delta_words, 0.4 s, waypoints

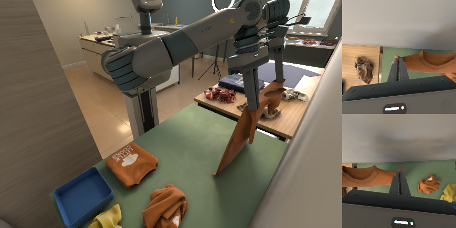R 253 272 425, 24 94 -25, -81 6 -58, 4. L 450 272 629, 26 94 -24, -55 -6 -83, 4. Base. Camera 699, -2 57 82, 100 4 0

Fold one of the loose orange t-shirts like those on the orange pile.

R right 22 up 54 near 22 tipnear 3 ccw 1 tipright 3 close 3 L right 23 up 53 near 22 tipnear 3 cw 1 tipright 3 close 4 B500500500
